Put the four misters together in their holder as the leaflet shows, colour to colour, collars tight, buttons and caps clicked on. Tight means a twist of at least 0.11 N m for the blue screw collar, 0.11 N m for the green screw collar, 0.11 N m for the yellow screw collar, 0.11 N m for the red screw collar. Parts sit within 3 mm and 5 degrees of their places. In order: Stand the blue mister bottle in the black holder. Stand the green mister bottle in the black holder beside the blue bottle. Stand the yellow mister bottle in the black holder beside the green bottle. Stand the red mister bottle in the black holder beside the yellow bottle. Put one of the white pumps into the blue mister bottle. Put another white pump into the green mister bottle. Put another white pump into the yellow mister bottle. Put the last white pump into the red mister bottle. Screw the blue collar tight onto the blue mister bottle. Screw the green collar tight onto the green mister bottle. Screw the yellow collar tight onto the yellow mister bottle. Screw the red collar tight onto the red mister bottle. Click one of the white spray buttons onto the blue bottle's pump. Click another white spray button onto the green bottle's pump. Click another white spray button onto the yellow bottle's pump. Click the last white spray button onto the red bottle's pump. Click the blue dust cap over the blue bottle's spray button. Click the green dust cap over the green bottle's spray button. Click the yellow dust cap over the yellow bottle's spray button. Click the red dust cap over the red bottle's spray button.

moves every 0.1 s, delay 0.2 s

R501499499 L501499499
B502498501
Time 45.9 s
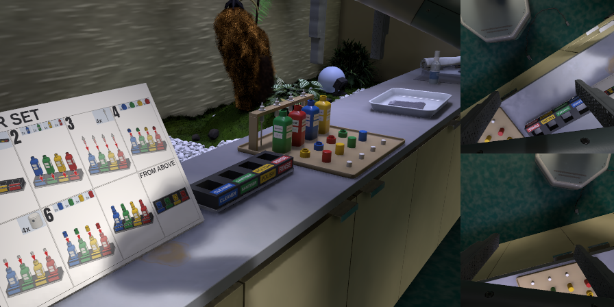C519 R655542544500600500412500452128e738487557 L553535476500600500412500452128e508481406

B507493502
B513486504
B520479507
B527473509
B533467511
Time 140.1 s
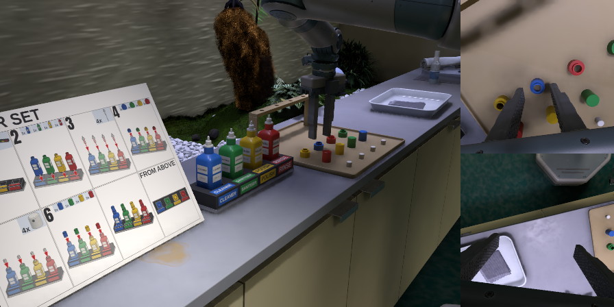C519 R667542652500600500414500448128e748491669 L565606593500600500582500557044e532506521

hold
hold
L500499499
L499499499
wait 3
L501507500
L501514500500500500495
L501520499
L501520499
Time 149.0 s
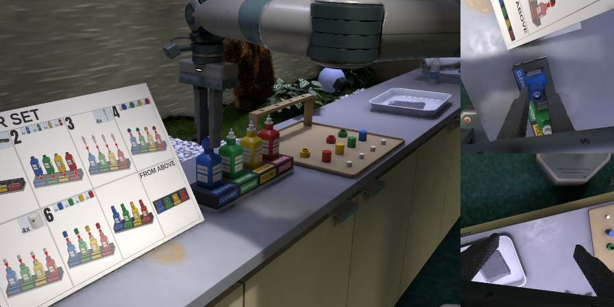C519 R667542651500600500414500448128e748491669 L490584503500600500436500577026e543518437

L500501500500580501500
L500501500500578501500
L501501500501576501500
L501501500501575501500
L501501500501575501500
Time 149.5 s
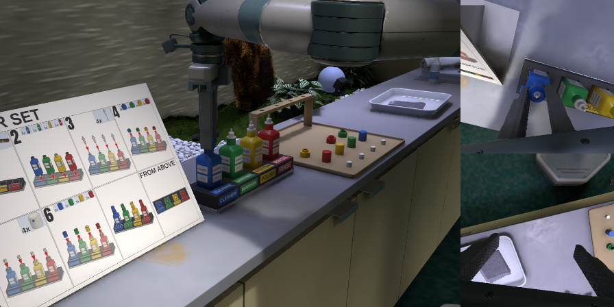C519 R667542651500600500414500448128e748491669 L490584503500600500541500591026e543518437

L501501500500576501500
L501501500500576501500
L501501500500576500500
L500501500500575500500
L500501500501575500500
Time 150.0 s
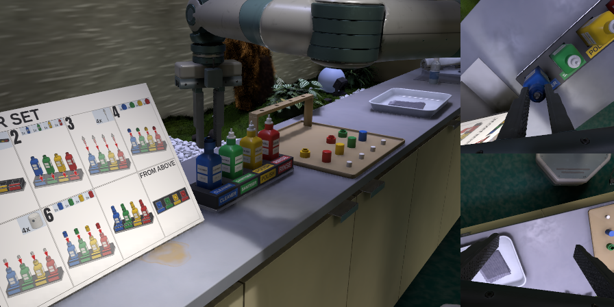C519 R667542651500600500414500448128e748491669 L490584503500600500599500513026e543518437

L501501500501575501500
Re500500500 L501501500501576501500e500497501
L501501500501576501500
L500501500500576500500
L500501500500578500500
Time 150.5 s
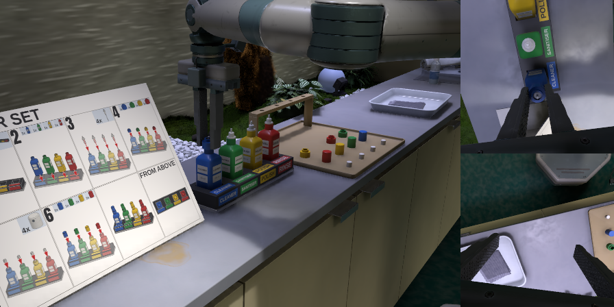C519 R667542651500600500414500448128e748491669 L490584503500600500571500430026e543518436

L501501500501576501500
L501501500501576501500
L501501500501572501500
L501501500501553500500
L501501500501531500500
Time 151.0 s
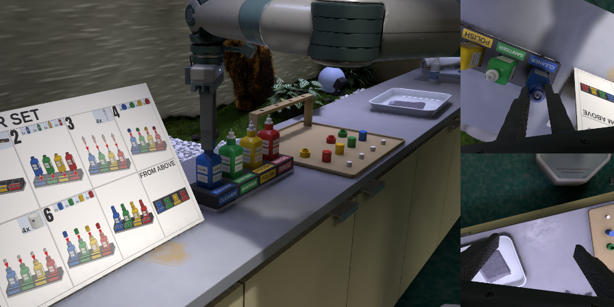C519 R667542651500600500414500448128e748491669 L490584503500600500467500405026e543518437

hold
hold
hold
hold
L501500500500500500511
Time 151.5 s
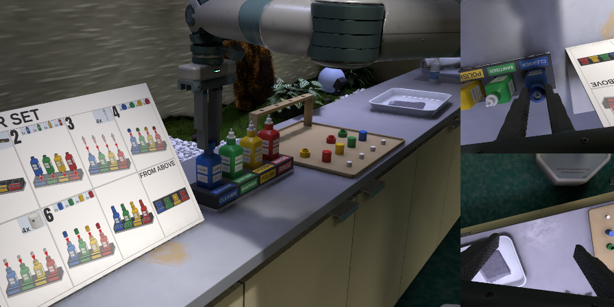C519 R667542651500600500414500448128e748491669 L490584503500600500436500423026e543518437

hold
hold
L501499500
L502498500501496500500
L501499500501477500500
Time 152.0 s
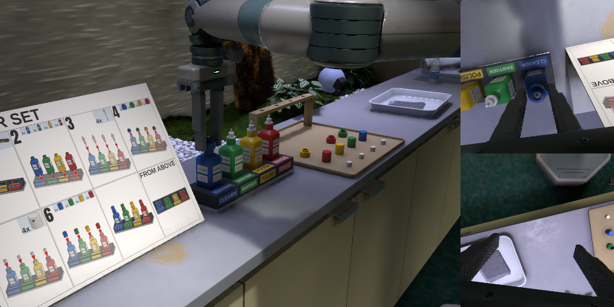C519 R667542651500600500414500448128e748491669 L490585503500600500436500423037e543518437

L501499500500455500500
L501499500500437500500
L501498500500429500500
L502498500500426500500
L502498500500425500500
